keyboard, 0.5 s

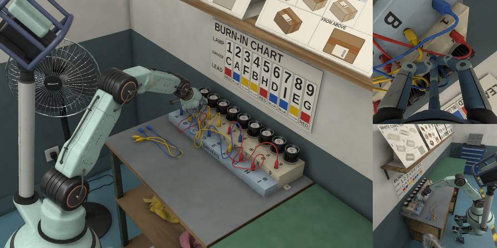R 57 1056 1647, 35 76 55, 35 -65 67, 3, tips 0 -3 143, 12 4 145, -12 4 145. Base. Camera 1161, 0 57 82, 100 0 0

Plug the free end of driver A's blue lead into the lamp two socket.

> f5 z3
